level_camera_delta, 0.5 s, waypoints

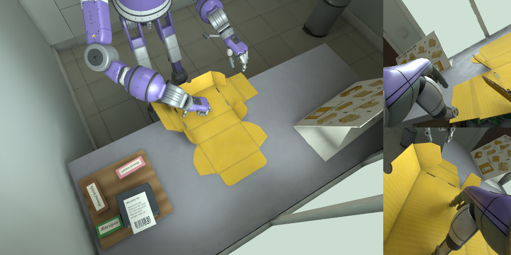R 51 923 495, 0 100 -1, 97 0 24, 73, tips 15 -14 122, 15 106 124, 6 43 74, -10 40 66. L 231 861 696, 24 91 -34, -64 41 65, 29, tips 15 -16 124, 15 -77 125, 6 -44 74, -10 -40 66. Base. Camera 935, 2 91 42, 100 -3 0

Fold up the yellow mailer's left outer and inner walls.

R499511501501500500485t499506501i500497502m500500500r500500500 L512523522478480477501t500500500i499500500m500500499r500500500 B500500500
